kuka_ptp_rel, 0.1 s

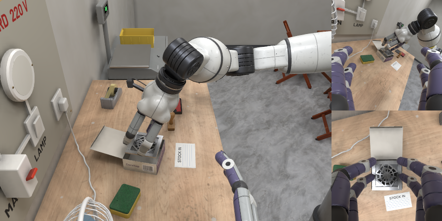R joints 78 -12 -63 74 45 -104 153, 769 216 116, 42 5 -91, 12 -99 0, 60, tips 29 -43 234, 29 43 235, -29 54 237, -29 -55 237. L joints -27 45 53 135 112 -57 82, 516 501 236, 73 -66 -15, -56 -72 42, 202, tips 29 117 235, 29 -117 234, -29 -117 234, -29 117 234. Torso joints 587. Camera 438 858 749, 27 -76 -59, -94 -34 0

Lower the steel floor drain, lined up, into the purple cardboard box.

R: PTP_REL {A1 -0.18, A2 0.06, A3 -0.08, A4 0.00, A5 -0.11, A6 0.16, A7 -0.03}
R: GRIP(60.4)
